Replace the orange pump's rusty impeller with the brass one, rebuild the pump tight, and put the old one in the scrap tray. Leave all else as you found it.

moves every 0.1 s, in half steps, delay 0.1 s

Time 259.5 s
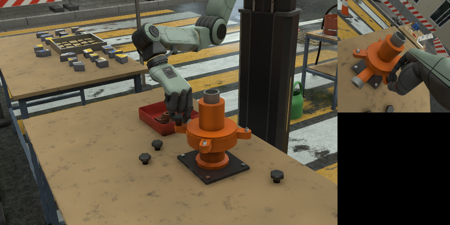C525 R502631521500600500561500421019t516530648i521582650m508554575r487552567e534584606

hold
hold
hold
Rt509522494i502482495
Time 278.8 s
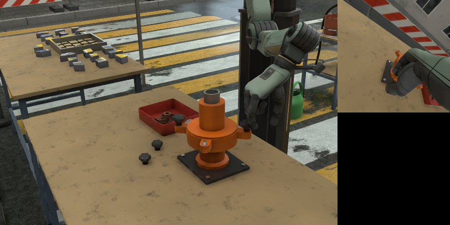C525 R559631502500600501405500470029t519522649i521587650m507552589r487549580e579590599

R492500552i499503500
R517500562i500498500
R526500555i500493500
R549502540i500487500
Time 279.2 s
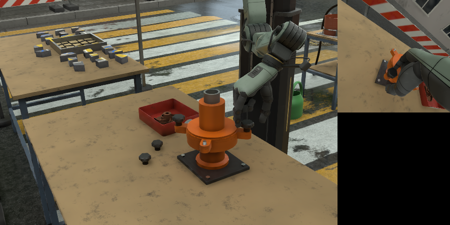C525 R556631510500600500404500470036t519521649i519602650m507552589r487549580e579594607

R569500518i501485499
R548500479i502484499
R506500447i501493499
R481500439i500501500
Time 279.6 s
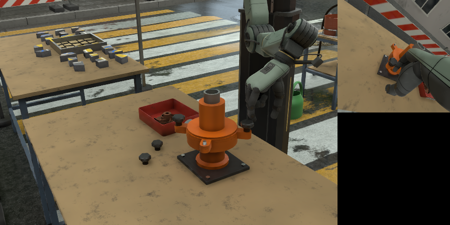C525 R566631512499600500404499471029t519521649i519587650m507552589r487549580e582594606

R472500448i500506501
R452500465i499510502
R433500483i498512502
R437502509i498511501
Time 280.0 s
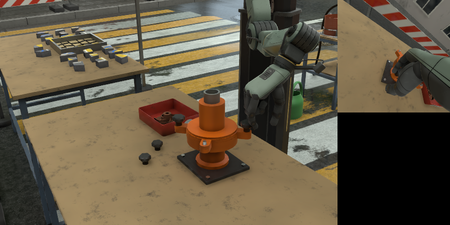C525 R559631502500600500405500470029t519522649i521587650m507552589r487549580e579590599

R463502531500498500500i499504500
R488500525500480500500i500498499
R498498508499458502500
R500500500499440502500
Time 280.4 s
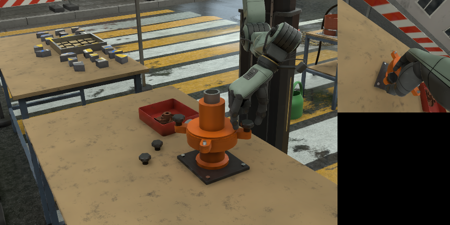C525 R552631506500600501407501464032t519521649i519594650m507552589r487549580e577593604

R499502502500428500500i500499500
R497500501498428499500
R499500502498432499500
R500500500500432500500
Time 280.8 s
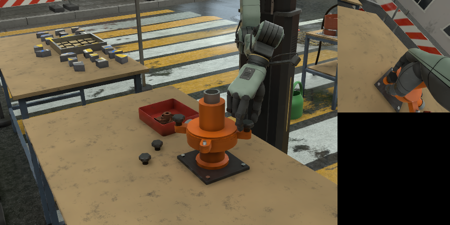C525 R552631506499600500440500420031t519521649i520591650m507552589r487549580e572598616

R501500498500432500500
R500500500499434497500
R499500502499434497500
R497500501501434498500
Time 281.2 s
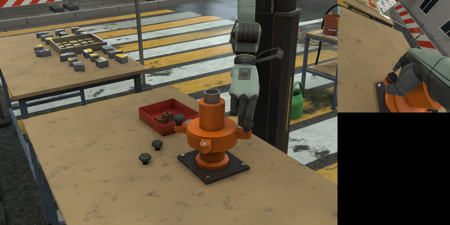C525 R552631506499600500488500401031t519521649i520591650m507552589r487549580e567599617

R498500499501436498500
R501500498501440498500
R500500500501450498500
R498498499498474499500
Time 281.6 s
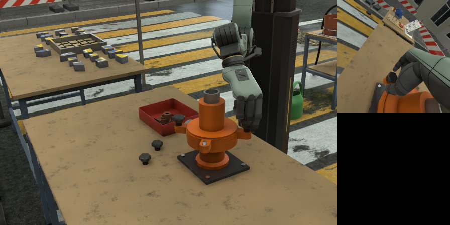C525 R552631506499600500534500406031t519521649i520591650m507552589r487549580e562596611

hold
R501500503
hold
hold
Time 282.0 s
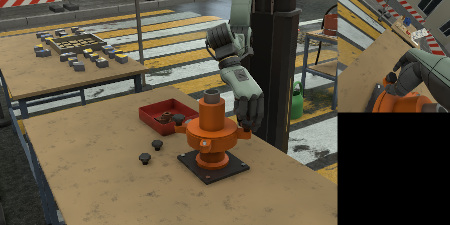C525 R552631506500600499540499409031t519521649i520591650m507552589r487549580e561595611

Rt500501500
Rt500504500i500496500
Rt500508500i500493500
Rt500510500i500490500
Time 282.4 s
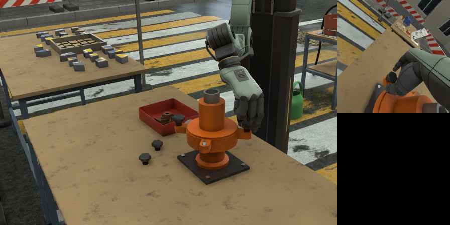C525 R552631506500600499540499408028t519523649i520590650m507552589r487549580e561595611

Rt500510500i501489500
Rt501505499i501495499r500500499
Rt502518495i503484495m500500497r500500497
Rt503531489i505470489m501500496r500500496
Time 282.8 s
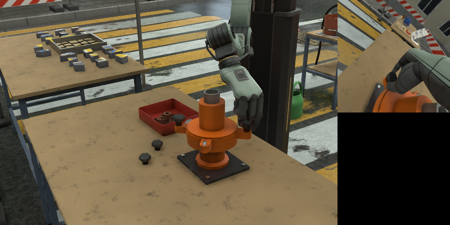C525 R552631506500600499540499408020t519529649i520584650m507552589r487549579e561595611

Rt503536487i505466487
R503498499500508500500t503538486i505464486m500500496r500500497
R501498498500522500500m500500496r500500497
R503498499501534498500t505537486m500500496r500500497
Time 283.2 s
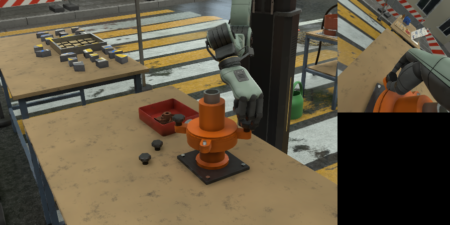C525 R551631506499600499536500407016t515531648i533580650m508552584r487549575e562596612

R507498504501542498500t515537487m500500496r500501497
R508496502500546500500t522535487i485472487m500500496r500501497
R506496501499546502500t525535487i485471486r500501497
R503496499499548502500t527534487m500501497r500501497
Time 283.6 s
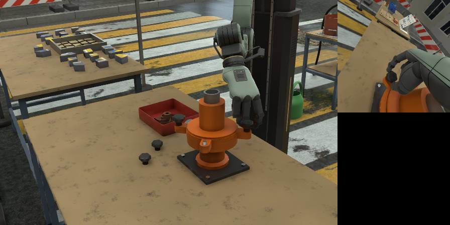C525 R552631506501600500505500400013t508533647i531579650m508552579r487550571e566598617

R498498499502548501500t522534488i500470489
R500500500500548500500t519531490i501474491m500501498r500501498
R502500501500548500500t517529491i500477492m500501499r500501499
R502498501500496500500t517529491i501477493
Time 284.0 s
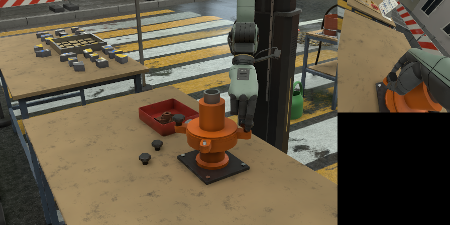C525 R552631506500600500470500405018t516530648i522582650m508553576r486551568e570599617

hold
R497498501t516528491i503477493
hold
hold
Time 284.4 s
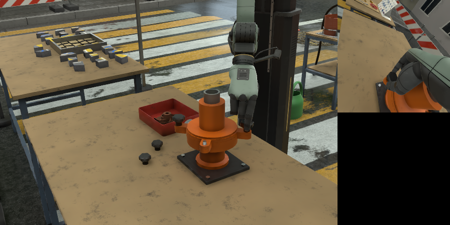C525 R552631506500600500478500403019t520530648i520582650m508554576r486551568e569599617

R500500500t511524493i502480494
R500502500t505510498i501492498
Rt501500500i500501500
Rt500499500
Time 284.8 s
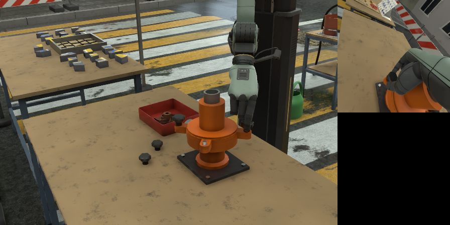C525 R552631506500600500477500403020t520529648i520583650m508554576r486551568e569599617

hold
Rt501500500i500501500
Rt501498500i500502500
R500494500t501494500i500506500m500499503r500499502
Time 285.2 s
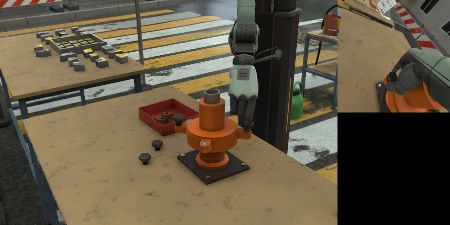C525 R552631506500600500476500403023t520527649i520585650m508554576r486551568e569599617

R500476500t500492500i499507500m500499507r500499506
R500454500t499495500i499505500m500500507r500497508
R498430499499498502500i500501500m500500507r500498508
R496412500500496500500m500500507r500499506
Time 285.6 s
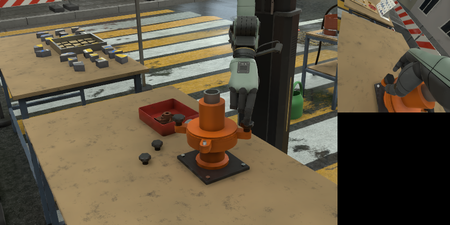C525 R552622506500600499477499403032t520521649i519591650m508553583r487549576e568598615

R490406502500496500500m500499506
R483410503502496501500t500501500r500500502
R476420504503494499500
R469432505
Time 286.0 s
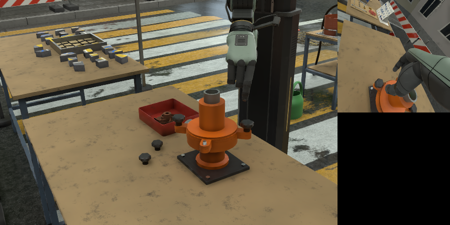C525 R549604506500600499479499402031t520521649i520591650m508552589r487549579e566595609

R460450505500496500500
R450464507500496500500
R442482509502496501500
R433498509502494501500
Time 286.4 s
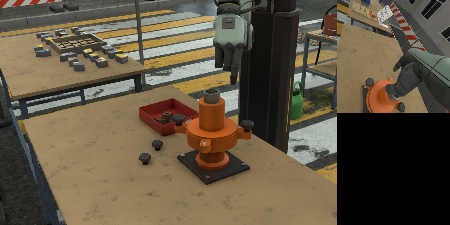C525 R538594508500600500483500401031t520521649i520591650m508552589r487548579e559591603

R426516510500494500500
R418530513500494500500
R411540514500494500500
R406544514500492500500
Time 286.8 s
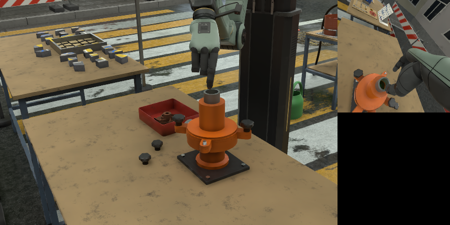C525 R520600511500600500488500401031t520521649i520591650m508552589r487548579e551590605

R406546514500492500500
R406546514499494502500
R406546514499494502500
R406546514500492500500
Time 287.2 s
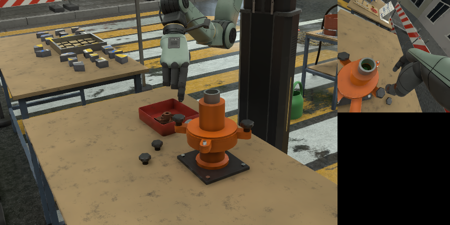C525 R502609513500600501493501400031t520521649i520591650m508552589r487548579e544589607

R408550515498492499500
R413554513497494501500
R423560511499494502500
R435562510499494502500
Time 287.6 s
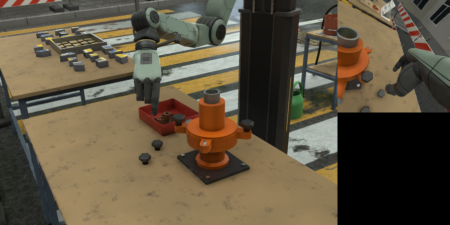C525 R480622517501600500500500400031t520521649i520591650m508552589r487548579e532584608

R449566508499496502500
R462570506499496502500
R473570505
R483564503499498502500
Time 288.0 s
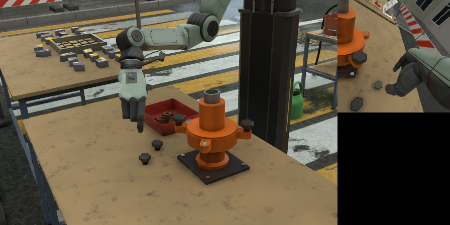C525 R471638518501600500503500400031t520521649i520591650m508552589r487548579e527581608

R493552501499498502500
R498536499499498502500
R500516500
hold
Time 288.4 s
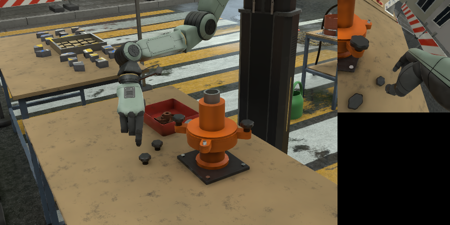C525 R470646518500600500504500400031t520521649i520591650m508552589r487548579e525580607

R500500500
hold
hold
R507512499502498501500
R513526500502494501500
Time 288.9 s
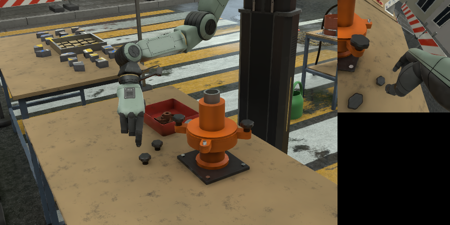C525 R470646518500600500505500400031t520521649i520591650m508552589r487548579e526580607

R515542501500492500500
R514552503500492500500
R511552501500494500500
R504546500
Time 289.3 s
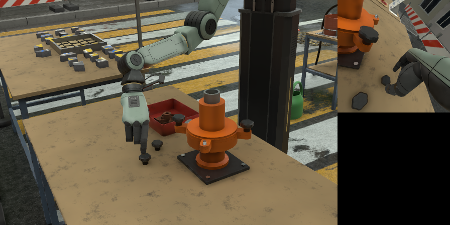C525 R473656519500600501510501401031t520521649i520591650m508552589r487548579e525578606

R500536500
R500526500
R498512499
hold
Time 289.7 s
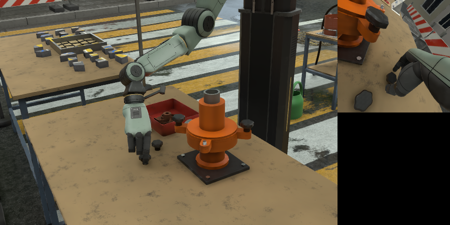C525 R473663519500600501511501401031t520521649i520591650m508552589r487548579e523576604

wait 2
Rt500501500i500499500
Rt500505500i500495500
Rt499508500i500492500
Rt500511500i501489500
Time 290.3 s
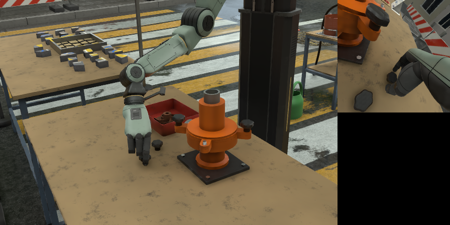C525 R473663519500600500511500401027t520524649i520588650m508552589r487548579e523576604

Rt500502500i500498500
Rt501507498i501492498m500500498r500500498
Rt501514496i502485496m500500496r500500496
Rt501518495i502482495
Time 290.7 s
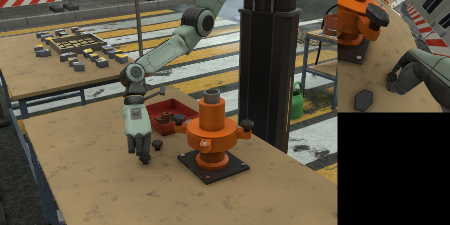C525 R473663519500600500511500401020t520528648i520583650m508552588r487549578e523576604

R500496500500498500500t501517496m500500496r500500496
R502480501t501518496i502482496m500500496r500500497
R503458499500496500500i503482496m500500496r500500497
R512440493500488500500m500500496r500501497
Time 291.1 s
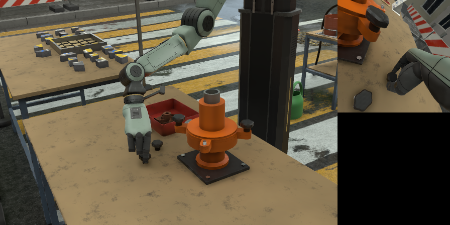C525 R473662518500600500512500401019t520530648i520583650m508552583r487549574e523577604

R524426483500480500500
R543424472501474498500m500500496r500501497
R560426460501468498500
R572434453501462498500m500501497r500501497
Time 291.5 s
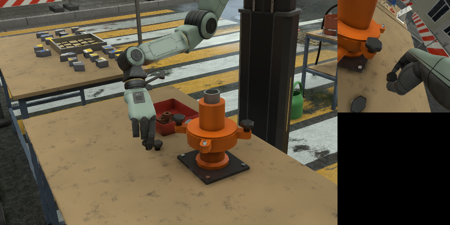C525 R479647515499600500525500403019t519530648i520583650m508552579r487550571e526578604

R578440449501460498500
R582444447500460500500
R583448445500460500500m500501499r500501499
R585452446501462498500
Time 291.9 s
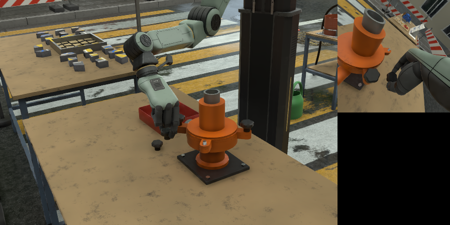C525 R497632503499600500555501416019t519530648i520583650m508553576r487551568e529571592

R583456445501464498500
R576470450501470498500
R562484459501478498500
R545502473500484500500
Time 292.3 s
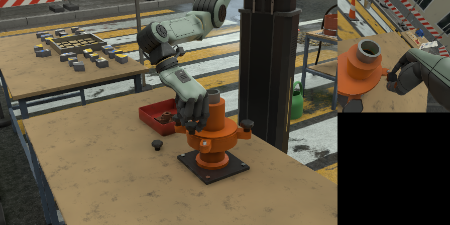C525 R514624492499600501574501433019t519530648i520583650m508554575r487551567e533561581

R526514484498490499500
R511512492
hold
R499500502500500500500
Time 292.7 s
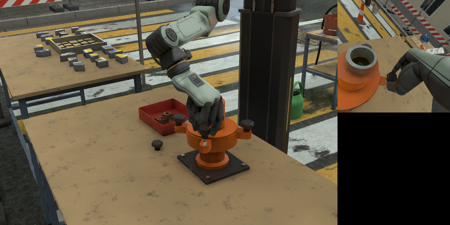C525 R519626488500600500578501437019t519530648i520583650m508554575r487551567e534558578

hold
hold
R500504500
R499508502
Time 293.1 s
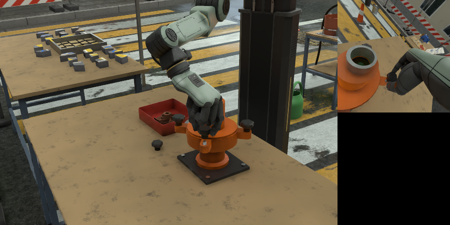C525 R519626489500600500578501437019t519530648i520583650m508554575r487551567e534558578

R497508501
R498508499
R500506500
R502508501
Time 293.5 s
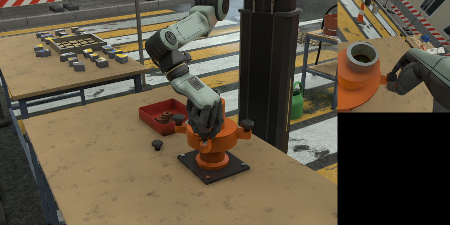C525 R519628489500600500578501437019t519530648i520583650m508554575r487551567e533557578

R500508500
R500506500500502500500
R500504500500514500500
R500502500500528500500t503518496i502482495
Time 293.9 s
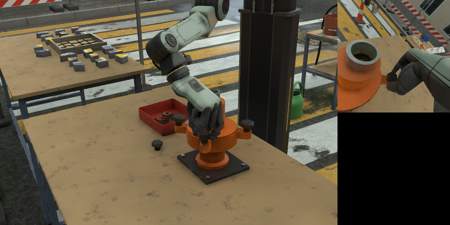C525 R519630488500600500575500434019t519530648i521583650m508554575r487551567e534559579

R501502503500534500500
R500502500500540500500
R500502500500552500500
R499502502500558500500
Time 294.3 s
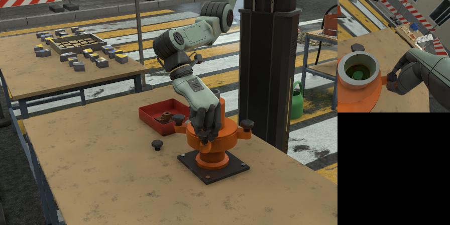C525 R519630488500600501551500414020t520529648i520582650m508554575r487551567e540573588

R501502503499562502500
R502502501499564502500
R502500501500564500500
R500500500500564500500
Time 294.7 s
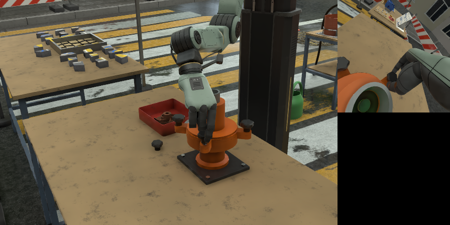C525 R519630488500600500506500400019t520530648i520583650m508554575r487551567e548583596

R500502500500564500500
R502500501499564502500
R502500501499562502500
R500500500502562501500
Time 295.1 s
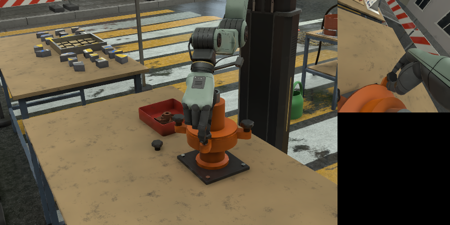C525 R519630488500600500459500409019t520530648i520583650m508554575r487551567e555587598

R500498500502548501500
R502494501499522502500
R502490501
R500488500
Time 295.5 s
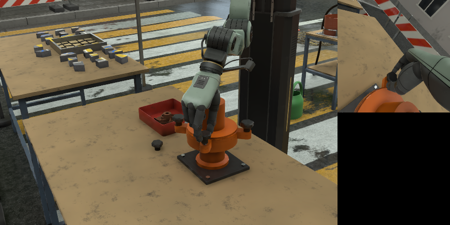C525 R519630488500600500440500420019t520530648i520583650m508554575r487551567e558587597

R501498503500500500500
R502498501
hold
hold
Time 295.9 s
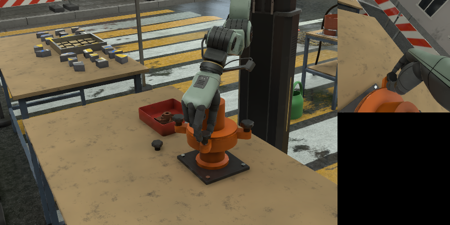C525 R519630488500600500440500420019t520530648i520583650m508554575r487551567e558587597

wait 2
Rt501513497i502486497
Rt500504499i500495499
Rt500499500i500501500
hold
Rt500499500
Ri500500499
